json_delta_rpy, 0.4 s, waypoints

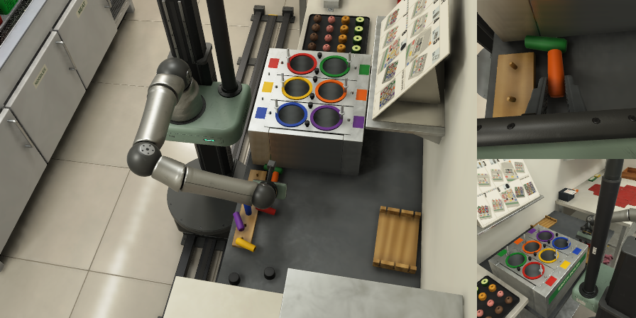R 256 360 28, -68 -1 -74, -1 100 -1, 22. Base. Camera 1207 606 1501, -56 -21 -80, -21 97 -11

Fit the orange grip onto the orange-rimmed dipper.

{"arm": {"position": {"x": -0.1, "y": 0.3, "z": 116.3}, "rotation": {"roll": -16.7, "pitch": -2.8, "yaw": -18.5}, "grip": 0.00}}
